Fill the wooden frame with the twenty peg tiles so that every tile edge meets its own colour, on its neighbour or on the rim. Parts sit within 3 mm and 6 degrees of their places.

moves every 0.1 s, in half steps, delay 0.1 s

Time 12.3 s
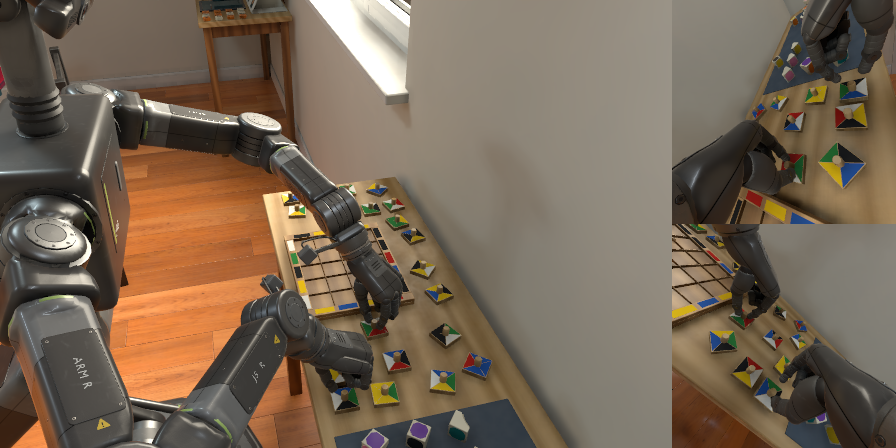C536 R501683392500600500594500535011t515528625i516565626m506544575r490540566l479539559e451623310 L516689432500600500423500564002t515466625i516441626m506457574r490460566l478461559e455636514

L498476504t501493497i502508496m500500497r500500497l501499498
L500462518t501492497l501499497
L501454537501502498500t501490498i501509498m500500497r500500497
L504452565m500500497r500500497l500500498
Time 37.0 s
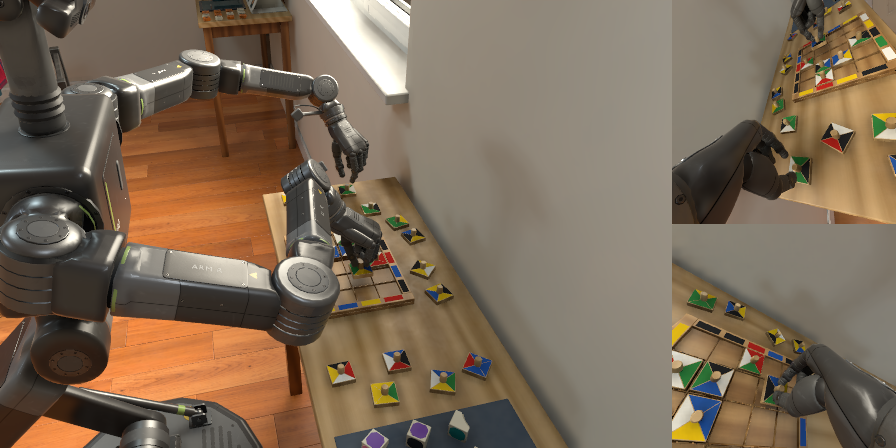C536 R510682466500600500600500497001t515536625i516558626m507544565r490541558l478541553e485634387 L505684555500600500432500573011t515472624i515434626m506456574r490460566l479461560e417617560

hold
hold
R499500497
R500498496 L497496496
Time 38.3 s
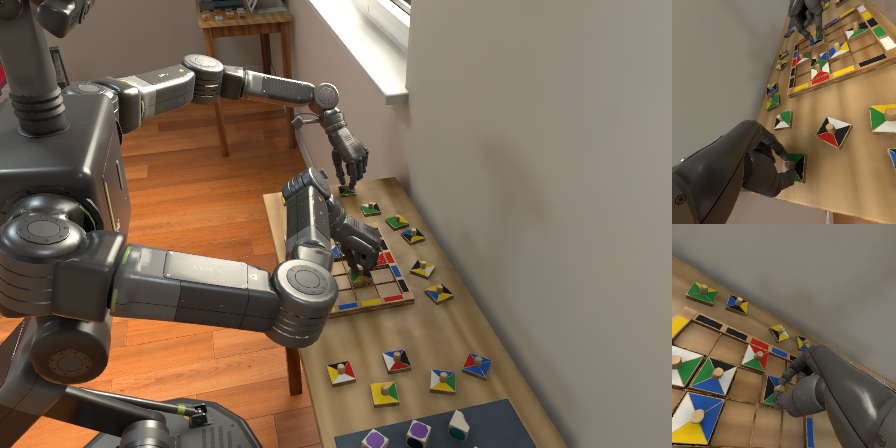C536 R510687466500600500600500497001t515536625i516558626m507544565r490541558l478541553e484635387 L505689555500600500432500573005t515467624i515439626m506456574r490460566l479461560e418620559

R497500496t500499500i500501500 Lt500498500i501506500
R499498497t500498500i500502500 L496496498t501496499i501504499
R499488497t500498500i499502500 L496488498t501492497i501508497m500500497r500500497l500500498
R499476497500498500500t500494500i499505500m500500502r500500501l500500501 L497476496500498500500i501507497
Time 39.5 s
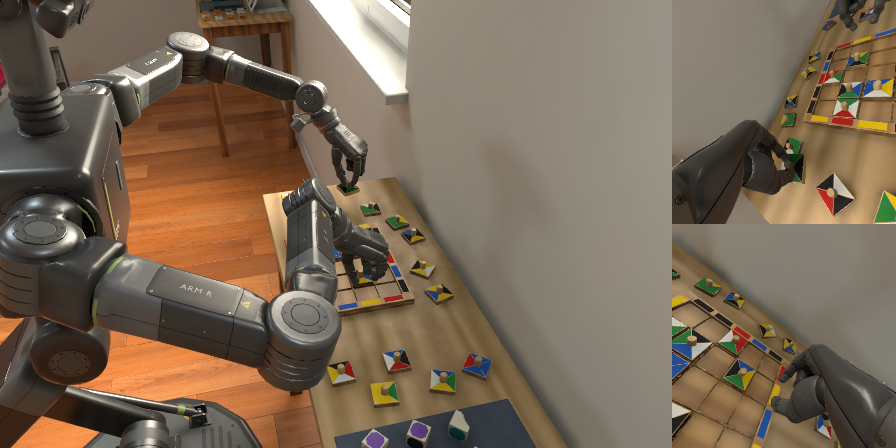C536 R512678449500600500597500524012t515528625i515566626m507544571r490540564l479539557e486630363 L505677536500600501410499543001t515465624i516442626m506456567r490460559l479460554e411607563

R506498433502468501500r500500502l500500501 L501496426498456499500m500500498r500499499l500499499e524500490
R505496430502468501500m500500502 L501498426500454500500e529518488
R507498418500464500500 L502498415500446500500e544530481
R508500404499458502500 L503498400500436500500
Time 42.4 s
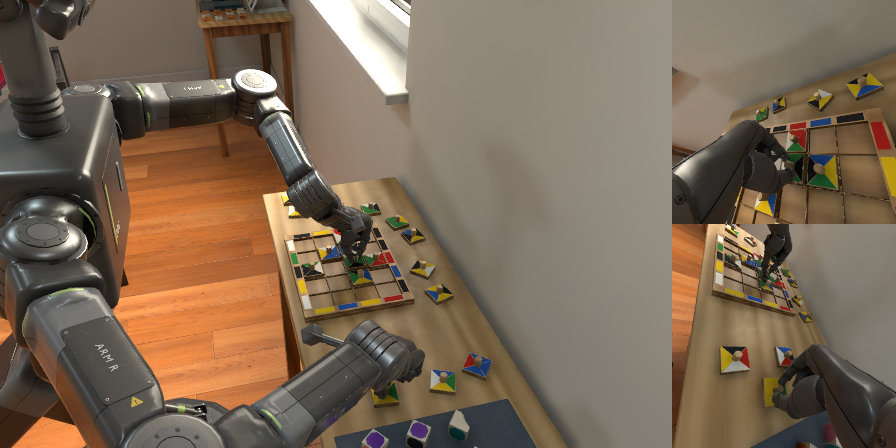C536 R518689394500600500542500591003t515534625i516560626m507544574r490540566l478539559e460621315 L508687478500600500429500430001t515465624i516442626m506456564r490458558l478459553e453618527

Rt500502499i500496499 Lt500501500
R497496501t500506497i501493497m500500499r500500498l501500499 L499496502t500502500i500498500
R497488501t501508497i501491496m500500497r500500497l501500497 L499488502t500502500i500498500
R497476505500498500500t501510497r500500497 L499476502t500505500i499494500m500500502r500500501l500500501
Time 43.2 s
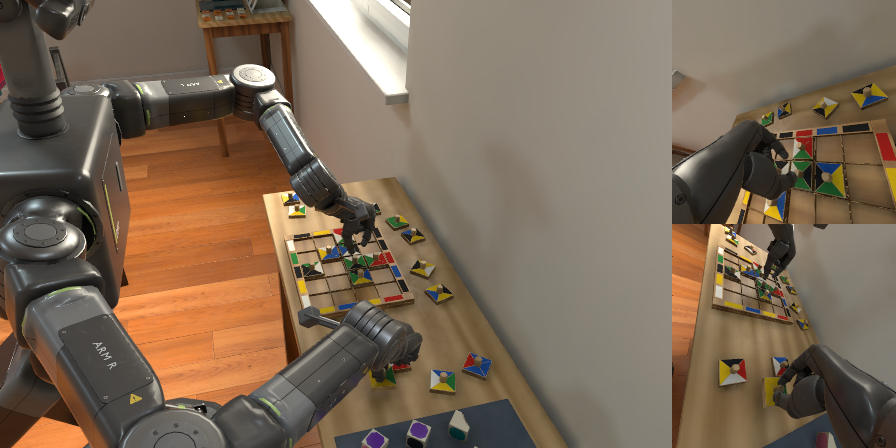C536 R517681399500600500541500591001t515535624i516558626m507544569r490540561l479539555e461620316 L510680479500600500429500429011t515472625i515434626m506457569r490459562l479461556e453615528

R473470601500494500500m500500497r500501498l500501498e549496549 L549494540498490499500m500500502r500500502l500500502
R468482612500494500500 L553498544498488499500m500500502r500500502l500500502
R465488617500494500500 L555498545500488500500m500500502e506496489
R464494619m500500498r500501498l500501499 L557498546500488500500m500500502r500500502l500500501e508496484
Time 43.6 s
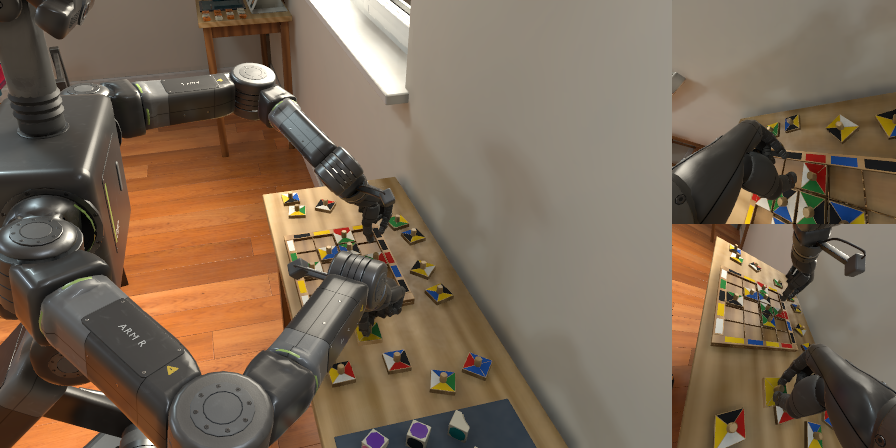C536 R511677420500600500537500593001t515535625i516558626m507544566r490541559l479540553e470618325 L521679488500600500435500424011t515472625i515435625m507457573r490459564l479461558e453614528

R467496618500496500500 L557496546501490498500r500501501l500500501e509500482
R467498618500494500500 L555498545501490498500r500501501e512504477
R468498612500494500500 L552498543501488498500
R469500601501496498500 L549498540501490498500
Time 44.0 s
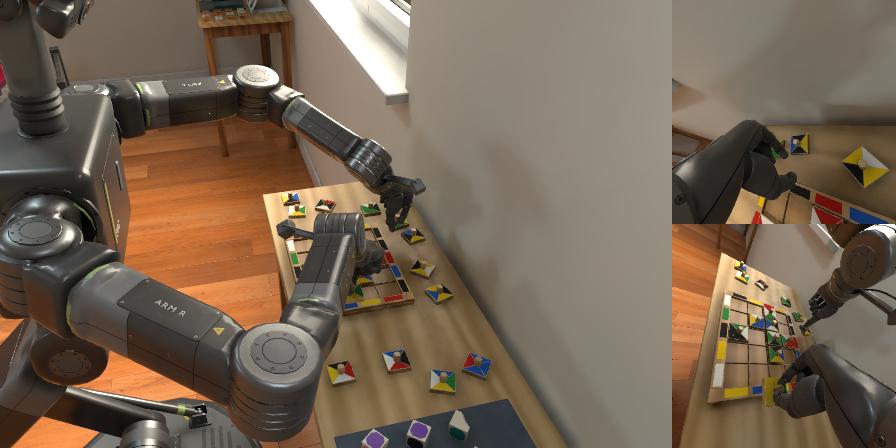C536 R504676445500600500534501594001t515535625i516558626m507544565r490542557l478541552e481620343 L533679497499600500441500419011t515472625i515435625m507457574r490460566l478461559e455614524

R474506583501496498500 L539502532501492498500
R481512562 L529506522501494498500
R487522541502498501500 L519518515501496498500
R491528525 L511524508
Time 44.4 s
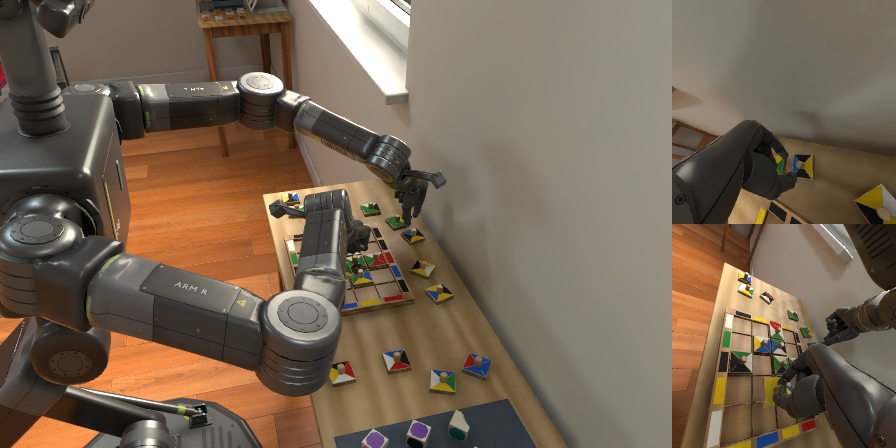C536 R499678462500600499532501595001t515535625i516558626m507544565r490542557l478541552e486623359 L541680504500600500446500416011t515472625i515435625m507457574r490460566l478461560e457616519

R495520509 L503518504500498500500
R496506503
hold
hold
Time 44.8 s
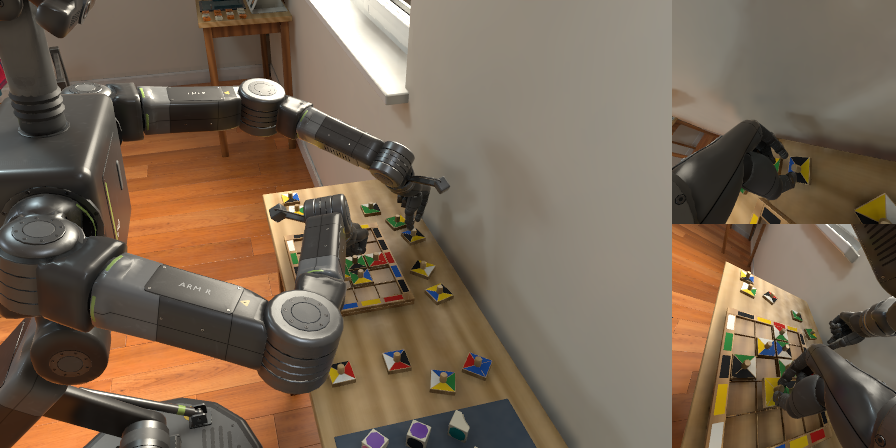C536 R499682464499600500531500595001t515535625i516558626m507544565r490542557l478541552e486626363 L542684504500600500447500415011t515472625i515435625m507457574r490460566l478461560e458618516

hold
hold
hold
R499498497
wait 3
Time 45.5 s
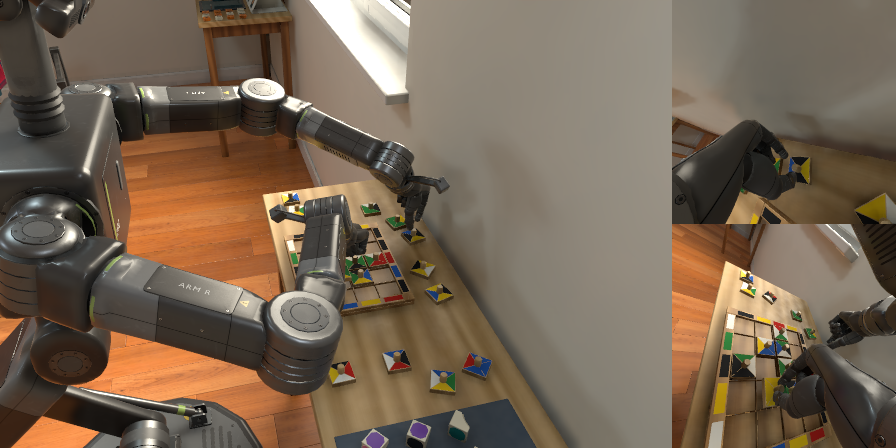C536 R499682463500600500531500595001t515535625i516558626m507544565r490542557l478541552e486626362 L542684505500600500447500415011t515472625i515435625m507457574r490460566l478461560e458618516

R497506501498498499500 L498512499
R496516500e501502503 L498528499t500497500i500502500
R497522501e501506503 L498530499t500494500i500504500
R500518500t501506499i501493498 L499518502
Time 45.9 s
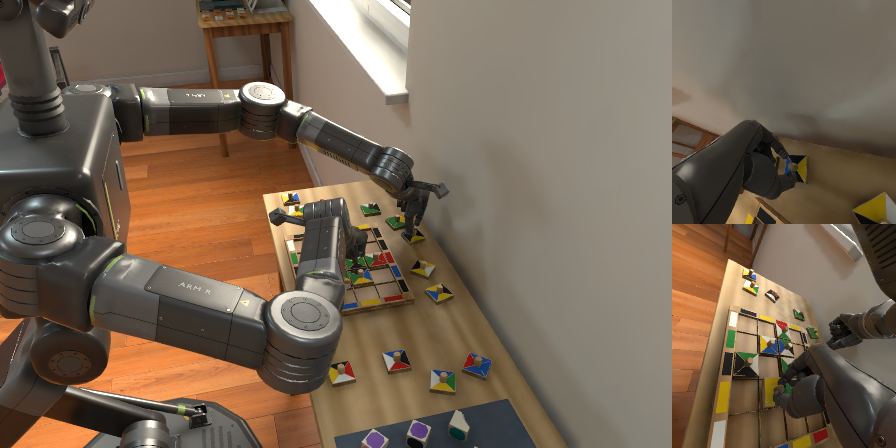C536 R499685463500600499530501595001t515535625i516558626m507544565r490542557l478541552e486627363 L542688505500600500447500415009t515470625i515436625m507457574r490460566l478461560e458620515

R498512499t500502499i500498499 L498506499t500495500i500504500
R498506499t500499500i500501500 Lt500495500i500504500
Ri500501500 Lt500495500i500504500
R498498499t500498500i500502500 Lt500499500i500501500
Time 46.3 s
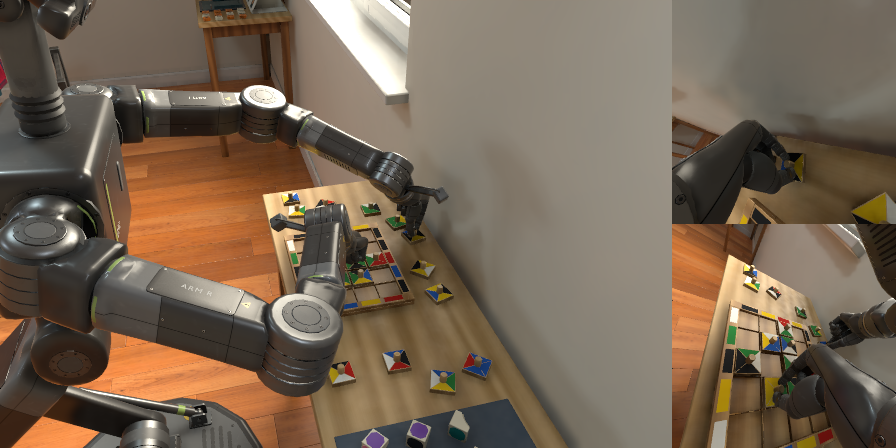C536 R499687464500600499530501595003t515534625i516559626m507544565r490542557l478541552e486628363 L542689504500600500447500415001t515465625i515439626m507457574r490460566l478461560e458622515

R498488499t500498500i499502500 L497488501t501495498i501505498m500500499r500500499l501500499
R498476499t500495500i499506500m500500502r500500501l500499501 L498476499500502500500t501493497i501507497m500500497r500500497l501500497
R497462494500496500500m500501503r500498503 L494462494500510500500i501507498e495474518
R498454487500490500500m500501504r500499506l501498505 L488454489500520500500t500492498i501507498m500500497r500500497l501500497e490468531
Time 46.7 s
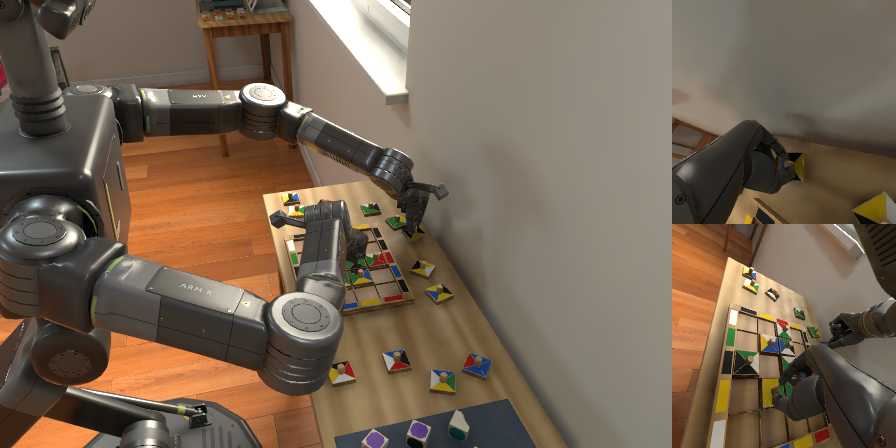C536 R499684463500600500530501595008t515530625i515563626m507544566r490542558l478541553e486627363 L542687504500600500446500416000t515464624i516441625m507456572r490460564l479461558e458621516

R499464477501484498500i500501499m499499506 L481454481500536500500m500500497r500500497l500500498e482468547
R499482468500480500500m499498505r500500504 L477460472498552499500m500500497r500500497l500500498e474474557
R499494459500474500500m500499504l500500503 L471470464500566500500e468480560
R498496456502470501500m500500502r500500502l500500502 L467478460500576500500t501493498m500500497r500499497l500499498e465486558
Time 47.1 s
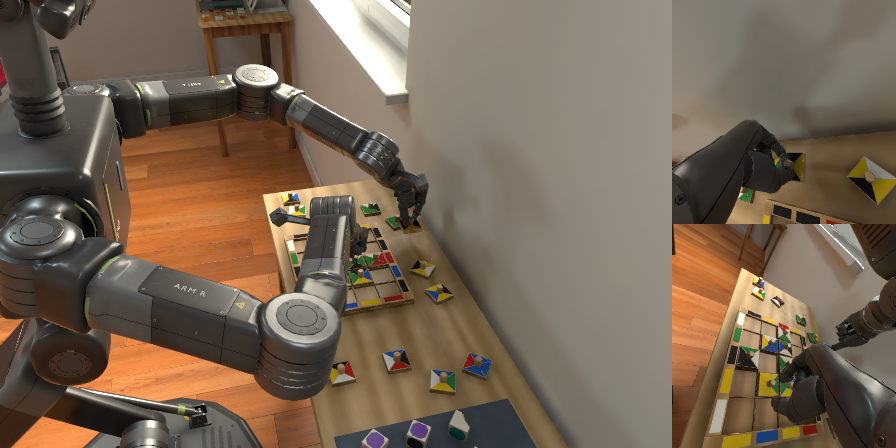C536 R499679458500600500518500598011t515529625i515565625m506543572r490540564l479539557e486623358 L539678500500600500423500436000t515463624i516440625m507456569r490460561l479461555e455614525

R498498453502470501500m500500502 L464490456500580500500e466492552
R499498452500470500500r500500501l500500501 L464494456498580499500e469496545
R499500452498468499500 L464500456497578501500m500499498r499499499l500499499e471498537
R500498453500468500500 L463498458499580502500
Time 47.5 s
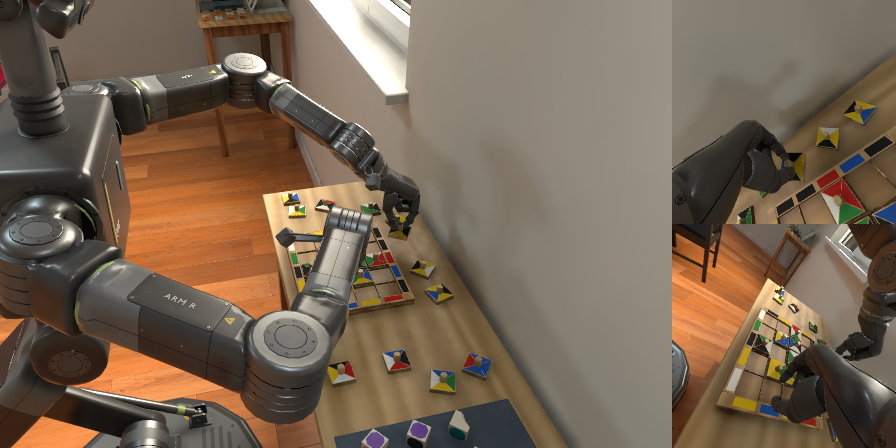C536 R499679448500600500496500600011t515528625i515566625m506543574r490540566l479539559e484623350 L532676490500600500401500488000t515463625i516440625m507456566r490459558l479460553e447612536

R500498453500468500500 L463498458500580500500
R499500452499468502500 L463500458500580500500
R499498452500468500500 L466498457497578501500
R499498452500468500500 L466498457497578501500
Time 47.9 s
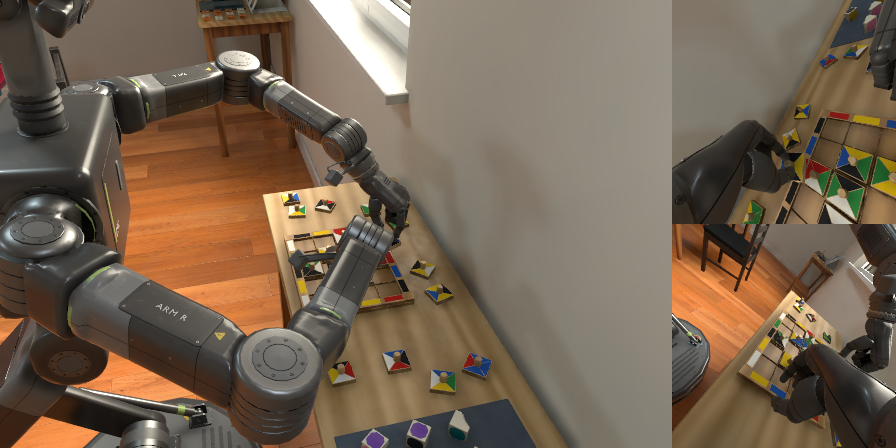C536 R499678438500600500473500596011t515528625i515566625m506543574r490540566l479539560e481624344 L524676481500600501411500545001t515463625i516440625m507455565r490458558l478459552e443612541

R500498453498470499500 L466498457500578500500
R500498453498470499500 L466498457500580500500
R499498452500470500500 L466498457500580500500
R499498452500468500500e497496489 L463498458500580500500e526524464
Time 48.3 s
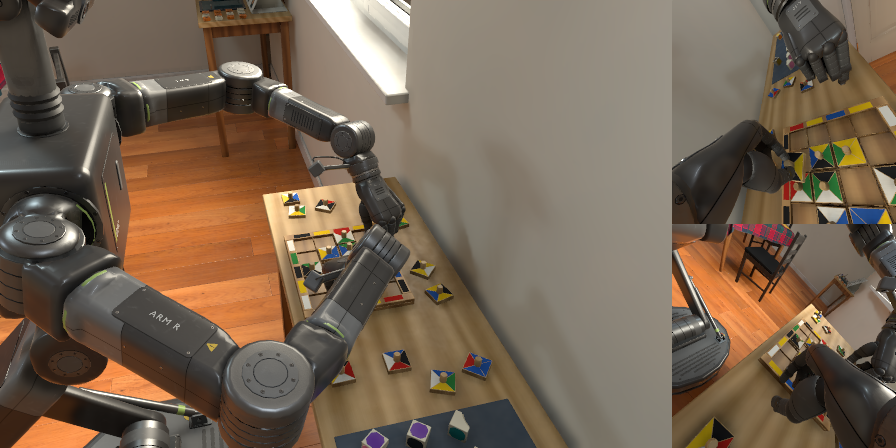C536 R499679428500600500452500588011t515528625i515566625m506543574r490540566l479539560e479624340 L517676472500600500449500586001t515463625i516440625m507455565r490458558l478459552e444617539

R498498453500468500500e498492492 L464498456500580500500e531516455
R500498453498470499500 L464498456500582500500e535514446
R500498453497470501500 L466498457500580500500e536512440
R499498454499470502500 L465498459500578500500e537508436
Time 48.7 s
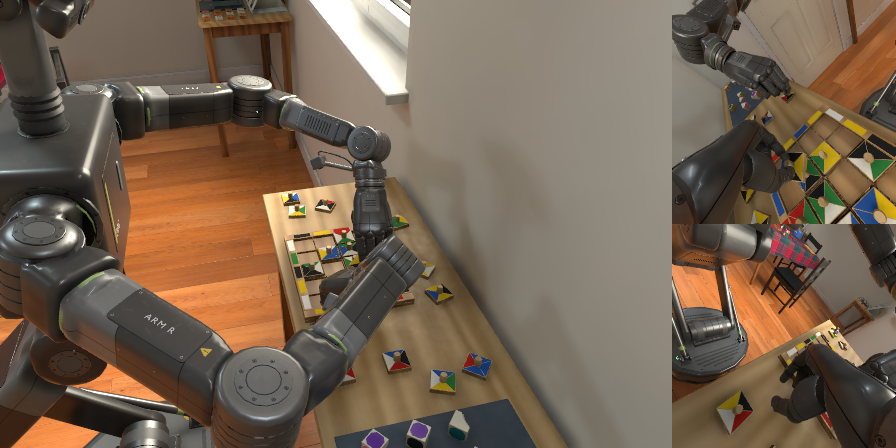C536 R500679418501600500433500575011t515528625i515566625m506543574r490540566l479539560e478623337 L510676463500600500505500600001t515463625i516440625m507455565r490458558l478459552e450621531

R498498456500470500500 L466496462500576500500e533502434
R497500460500472500500 L469500465500568500500e530500435
R497504467500478500500 L475508471500556500500e524502442
R499510477498484499500 L480516478500544500500
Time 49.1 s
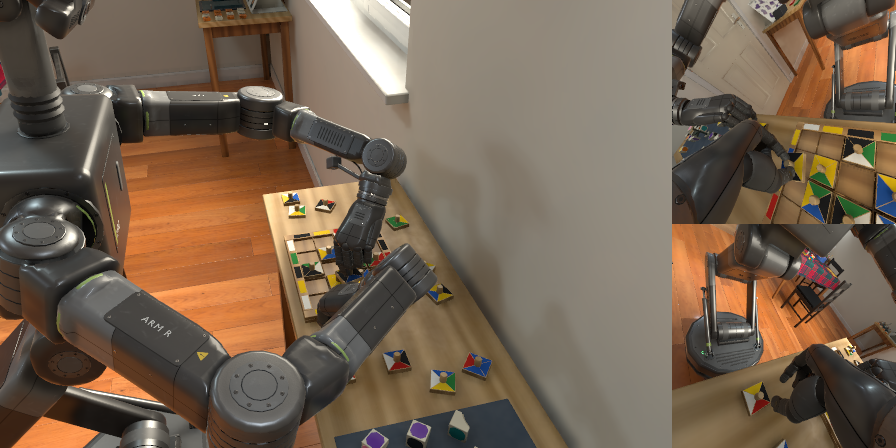C536 R500679408500600501419499559011t515528625i515566625m506543574r490540566l479539560e477623336 L504677455500600500555500584001t515463625i516440625m507455565r490458558l478459552e457622518

R499520486498490499500 L486524488500530500500
R497524494500494500500 L492526494500516500500
R496516498 L495518497
R497504501498498499500 L496504500500502500500
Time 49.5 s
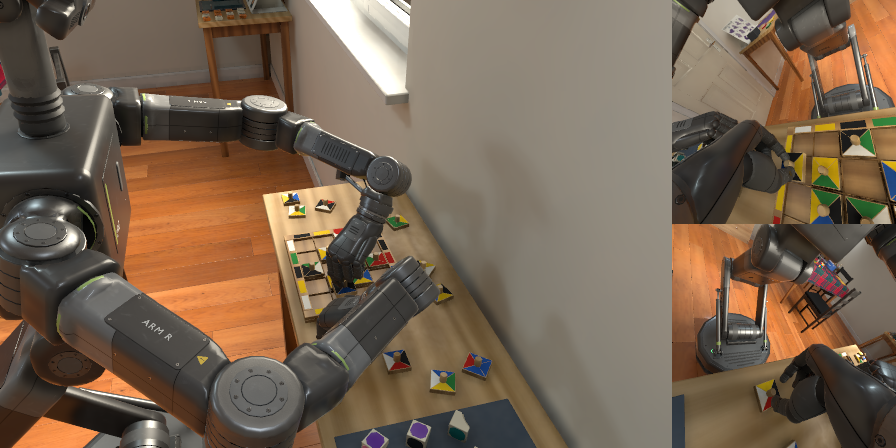C536 R500683405500600501415500553011t515528625i515566625m506543574r490540566l479539560e476625335 L502682452500600500570500572001t515463625i516440625m507455565r490458558l478459552e459624510

hold
R499496502
R499500502 L497500501
R499512502 L499508502500502500500
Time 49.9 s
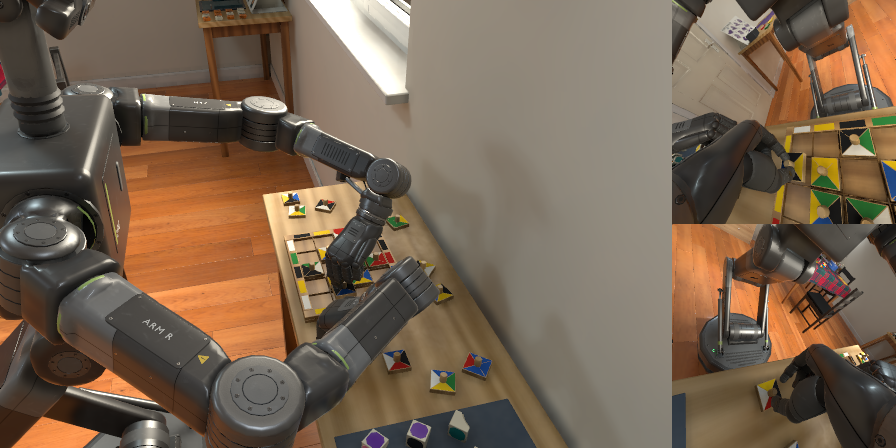C536 R500684405500600500415500553011t515528625i515566625m506543574r490540566l479539560e476625336 L502682452500600500570500571001t515463625i516440625m507455565r490458558l478459552e459625510

R497526501t500504499i500498500 L499518502500506500500
R497526501t500506499i500496500 L499522502
R499518502t500506500i500496500 L499518502t501494498i501506498
R499510502i500496500 L498512504t500498500i500502500
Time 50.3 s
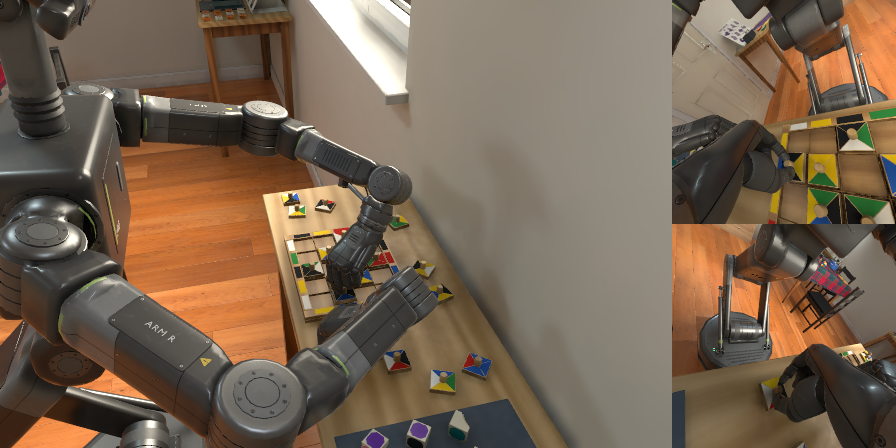C536 R500688405500600500415500553005t515533624i515563625m506543574r490540566l479539560e476627336 L502686452499600500572500569001t515463625i516440625m507455565r490458558l478459552e460626508

Rt500503500i500496500 L496506503t500501500i500499500
Rt500505500i500495500 L497502501t500501500i500499500
R497496501t500501500i500499500 L497496501t500502500i500498500
R497486501t501504498i501496498m500500499l500500499 L497488501t500502500i500497500
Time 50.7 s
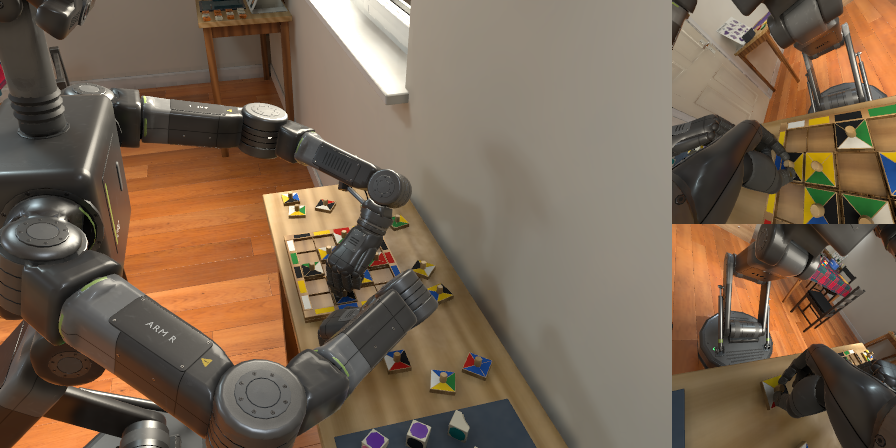C536 R500689405500600500415500553001t515535625i515560626m506543574r490540566l479539560e476628337 L502688452499600500572500570003t515465625i516439625m507455565r490458558l478459552e459627508

R498476504500502500500t501507497i501493497m500500497r500500497l501500497 L498476504t500506500i499495500m500500501r500500501l500500501
R500462516500508500500 L501462514500494500500i499497500m500502504r500501504l500500503
R503454533500516500500t501507498m500500497r500500497l501501497e509480509 L505454530500486500500m500501503r500501504l500500503e494474533
R506452562500528500500m500500497r500500497l500500498e516480520 L509464550500476500500r500500504l501502505e485478549
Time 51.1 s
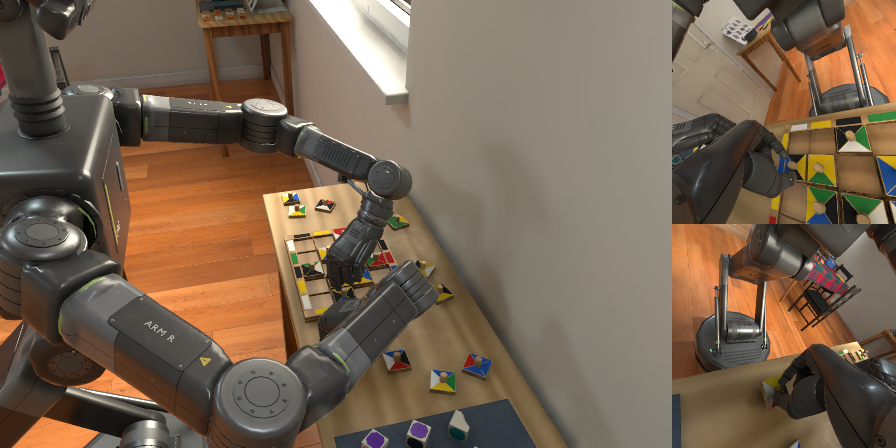C536 R500684407500600500417500556000t515536624i516559625m506544572r490540563l479539557e476626336 L502682454499600500570500572010t515471625i515435625m507456567r490459560l478459554e459626509

R510458584500538500500m500500497l500500498 L513482570500466500500m500500502r500499503l501502503e476490562
R514470605500548500500m500500497r500500497l500500498 L515496587500456500500r500500502l501501503e469500572
R517480618500554500500 L518496598498450499500m499500502r500500502e461498577
R514490623500556500500m500500497r500501498l500501498 L519498601498450499500m499500502
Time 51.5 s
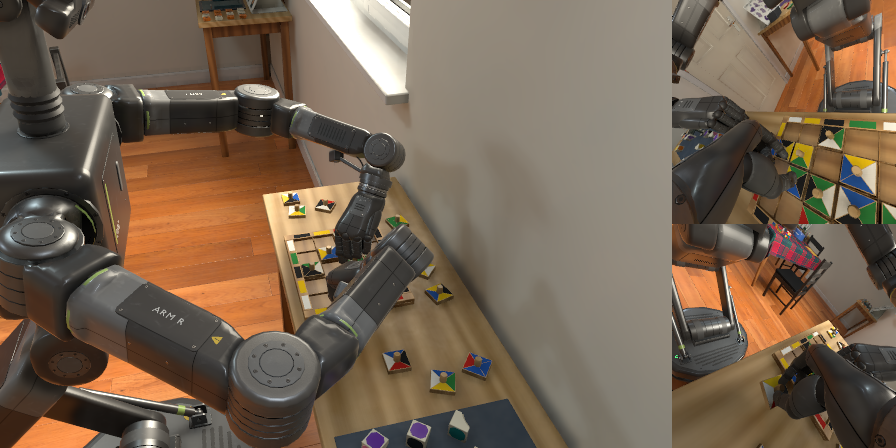C536 R503677426500600500437500578001t515536624i516559625m506544568r491540560l479539554e481623343 L506679469500600500548500588010t515471625i515435626m507457569r490459564l479461559e455623522

R514496623501558498500 L519498601500450500500m500500502
R517498622501560498500 L519498601500450500500m500500502r500501501
R517498622501558498500m500501498r499501499l500501499e521488575 L520498599501450498500m500500502
R517498622501558498500e521480584 L520498599501448498500m500500502
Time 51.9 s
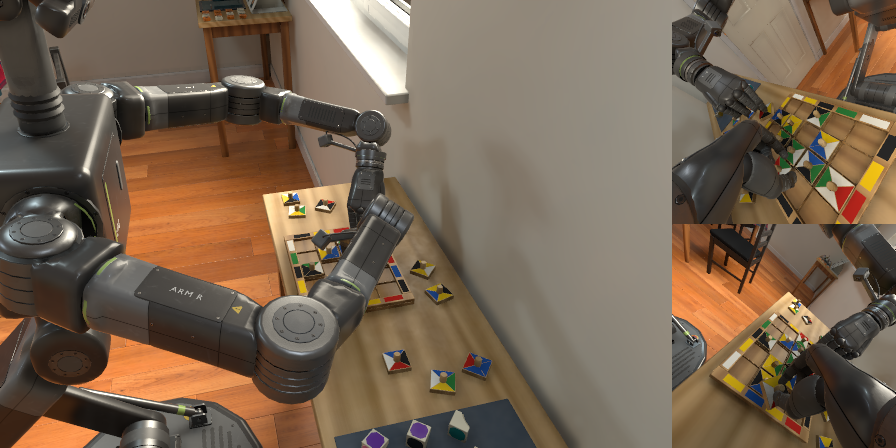C536 R506676452499600499475501597001t515536624i516559625m506544566r491541558l479540553e485623356 L510679491500600499513501599010t515471625i515435626m506457572r490460566l479461559e446623537

R515498621501558498500e516478593 L520498599500448500500m500500502e465490540
R517498622501560498500 L521498602500450500500m500499502
R518498620502558496500 L520496599501450498500
R517500613502554496500 L517498591502452501500
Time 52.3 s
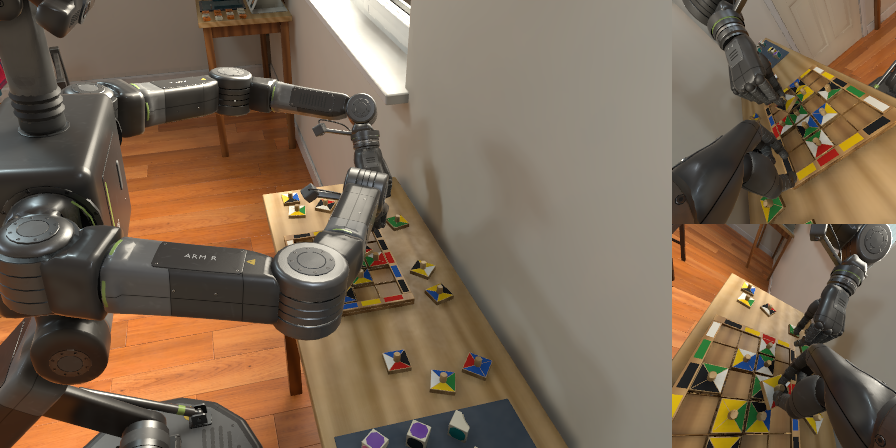C536 R510676478499600499517501599001t515536624i516559625m507545564r490542558l478541552e489618376 L515679512500600499475501597011t515471625i515435626m506457574r490460566l479461559e437621546

R515500603501550498500 L517498584502456501500
R512506584501544498500 L516500568501464498500
R509514564499534497500 L510508553501472498500
R506524540499522497500e479528557 L505518532501482498500
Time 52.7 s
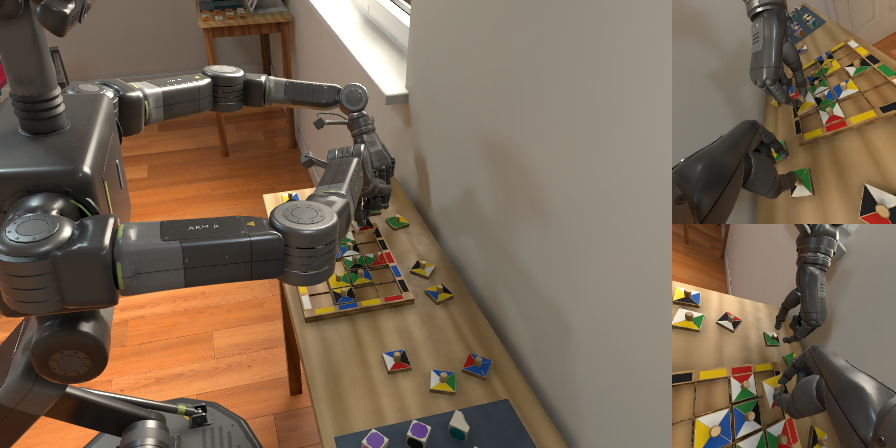C536 R513677499499600500549500587001t515536624i516559625m507545564r490542558l478541552e486617398 L518679529500600499448501585011t515471625i515435626m506456574r490460566l479461559e432621550

R504528522501512498500e482540534 L502524517502490501500
R502520505501506498500e490528515 L502516505
R500506500
R499498497 L497498496501500498500
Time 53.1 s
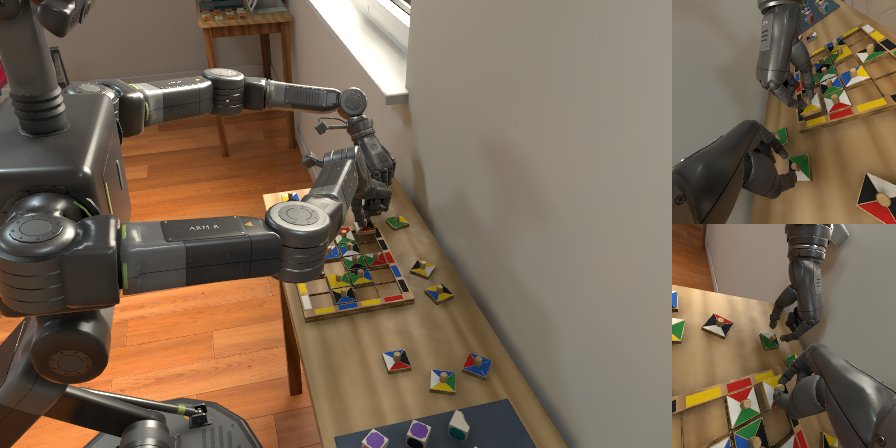C536 R514682503500600500556500583001t515536624i516559625m507545564r490542558l478541552e483623406 L519684533499600500442500582011t515471625i515435626m506456574r490460566l479461559e432623550

hold
hold
hold
hold
L498496495
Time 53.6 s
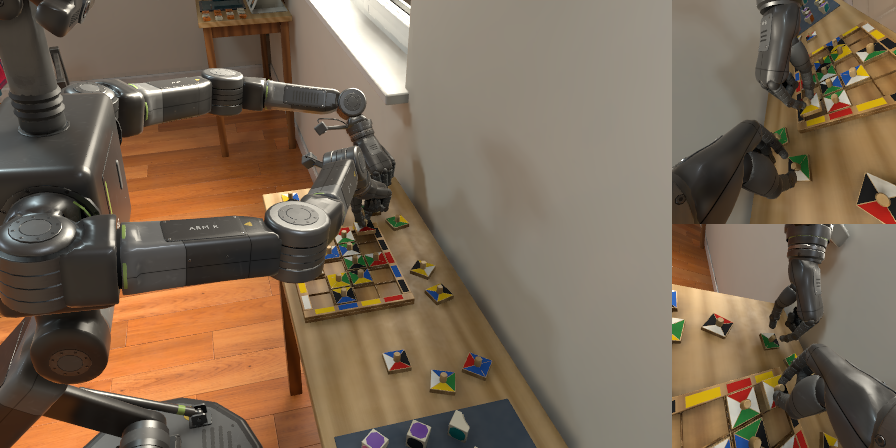C536 R514682504500600500556500583001t515536624i516559625m507545564r490542558l478541552e483623406 L519684533500600500442500582011t515471625i515435626m506456574r490460566l479461559e432623550

R498496495
L498496495
hold
L499496497
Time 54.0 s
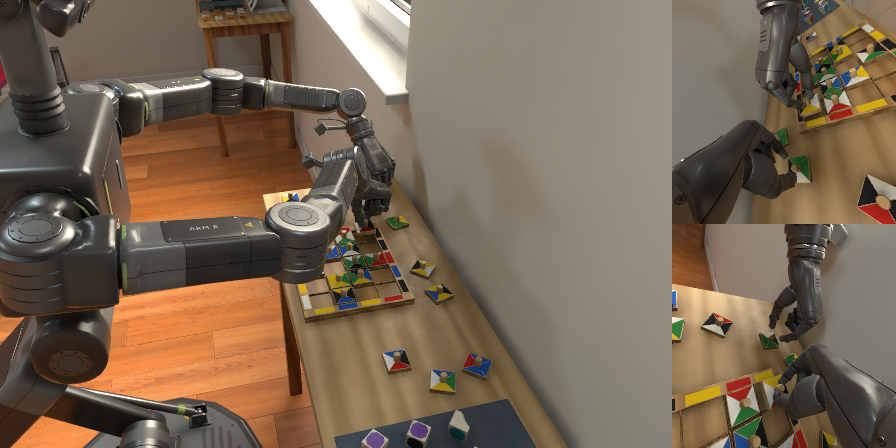C536 R514682503500600500556500583001t515536624i516559625m507545564r490542558l478541552e483623406 L519684533500600500442500582011t515471625i515435626m506456574r490460566l479461559e432623550

hold
R498502499 L499504497
R497514496500498500500 L499518497
R497522496 L497528496t500494500i501506500e506510494
R499522497 L497524496
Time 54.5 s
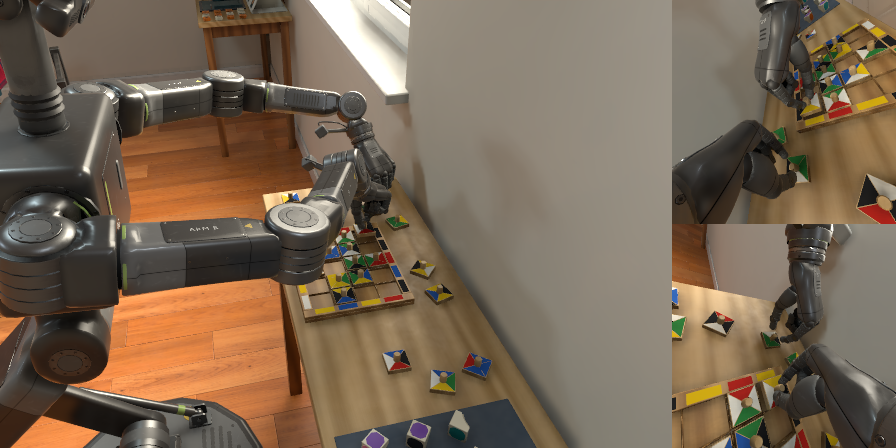C536 R514684503500600500555500584001t515536624i516559625m507545564r490542558l478541552e483623406 L519686533500600500442500582011t515471625i515435626m506456574r490460566l479461559e432624549

R498516499t500504499i500497499 L498512499t500494500i501506500
R497508496t500501500i500499500 L498504499t500494500i500506500
R497502496t500499500i500501500 Lt500496500i500502500
Rt500498500i500501500 Lt501495498i501505498m500500499
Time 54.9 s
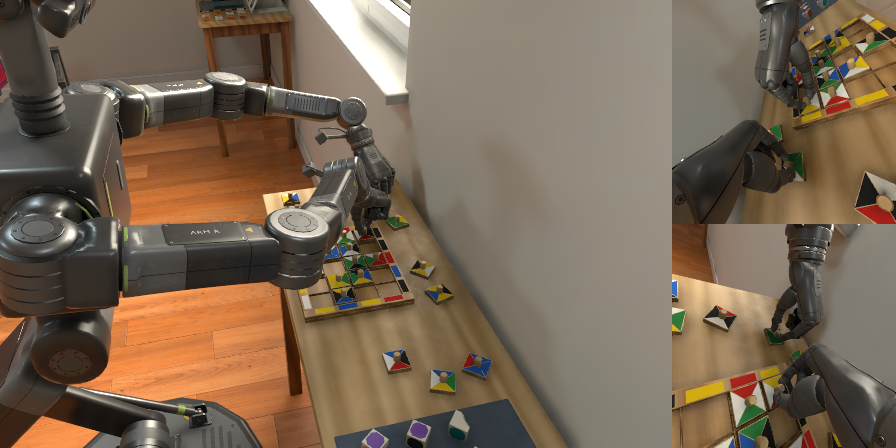C536 R514687503500600500555500584002t515535624i516560625m507545564r490542558l478541552e482626407 L519689533500600500442500582001t515465625i515441626m506456574r490460566l479461559e432625549

R498494499t500498500i500502500 L499494497t501492497i502508497m500500497r500500497l500500498
R498484499t500497500i499503500 L499484497i501508497
R501468494500502500500t500496500m500500501r500500501l500500501 L494468494500496500500t500491497i501509497m500500497r500500497l501500497
R509456482500508500500t500496500i499503500m500500502r500500503l500499504 L486454488500486500500m500500497r500500497
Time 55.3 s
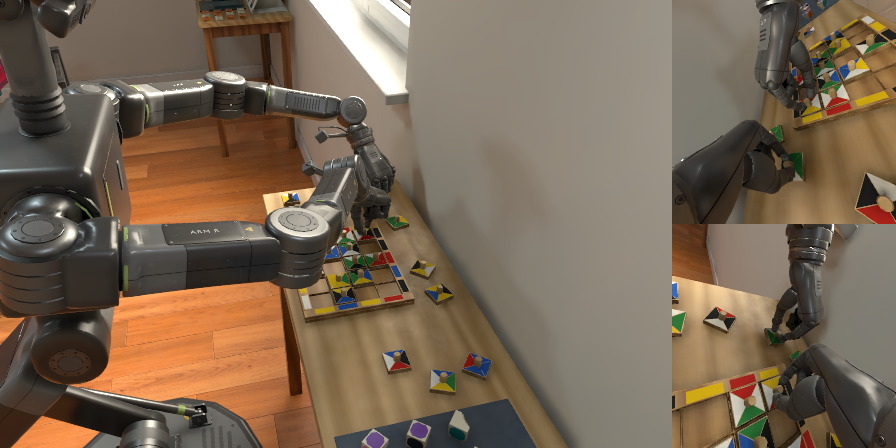C536 R514686503500600500555500584006t515532624i515562625m507545564r490542558l478541552e482625407 L519688532500600500442500581001t515464625i516441626m507456572r490460563l479461557e432625549

R520456467500518500500i500502500m500498505r500500504 L475450475500472500500m500500497l501499498
R533470452500528500500m500499504r500500504 L461456463500456500500t501492498m500500497r500500497l500500498
R542486443500534500500r500500503l500500502e513486466 L452466454500448500500e435456540
R543496441500536500500m500500502e510490469 L449476450500446500500m500500497r500499498l500499498
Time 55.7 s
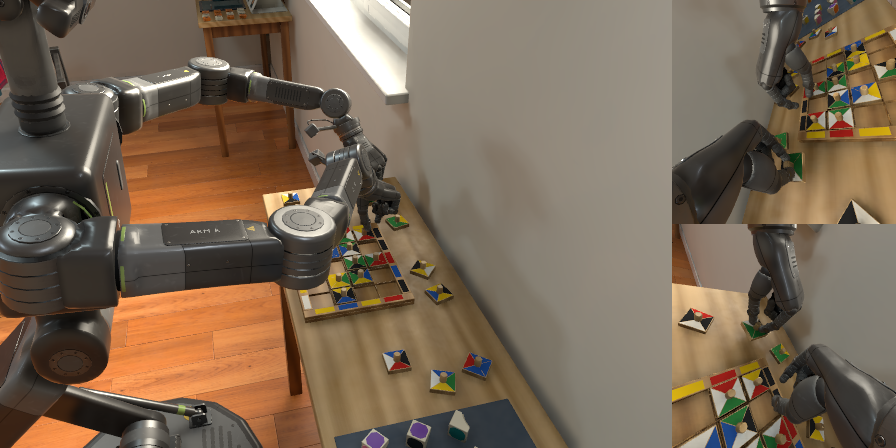C536 R519679496500600500567500574010t515529624i515565625m507543569r490541562l478540556e485621401 L513679527500600501424500565001t514464625i516442625m507456568r490460560l479460555e423619557

R543496441500536500500m500500502r500500502l500500502e508494472 L449484450497446501500
R543498441500534500500m500500502e508496472 L449492450497446501500e467488514
R544498439500536500500m500500502r500500502l501500501 L449496450499444502500m500500498r500499499l500499499e476500510
R544498439500538500500m500500502r500499501 L449496448499442502500e489510503
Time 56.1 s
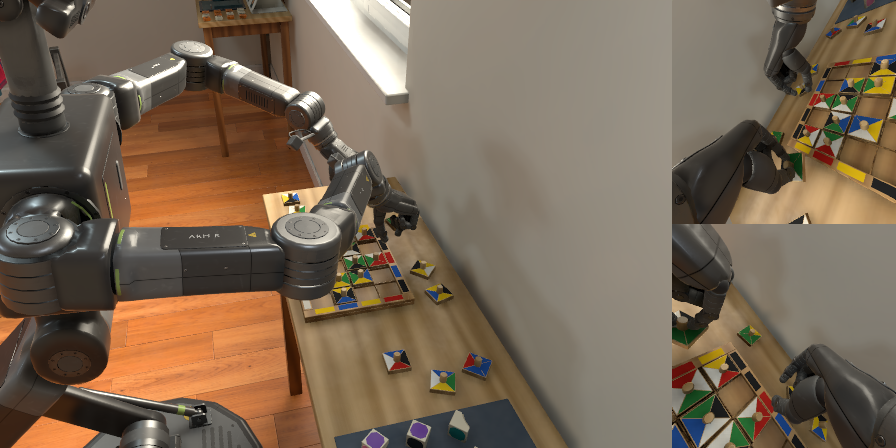C536 R529679484500600500584500554010t515529624i515565625m507543571r490541564l478540558e487620395 L503677517500600500405500531001t515464625i516442625m507456566r490459559l479459553e413612562

R549496433500540500500m499500502r500499501l501500501 L445496446500436500500e504512497
R554498424498544499500m499500502r500499501l500499501 L439498440500428500500
R555498423498546499500l500499501 L440498439500428500500
R552498428500544500500 L444496443500430500500
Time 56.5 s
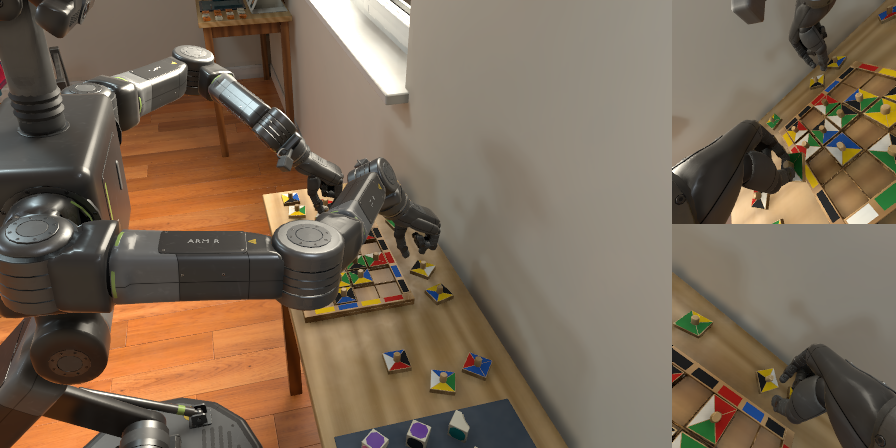C536 R540679469500600500597500526010t515529624i515565625m506543573r490540566l478540559e488619389 L491676506500600499401500484001t515464625i516442625m507456564r490459558l478458552e413615562

R546502439500538500500 L449502450502440501500
R535506451500530500500 L458512460502452501500
R522514467501520498500 L470522471502466501500
R514524478499512497500 L482530483501480503500e528520477
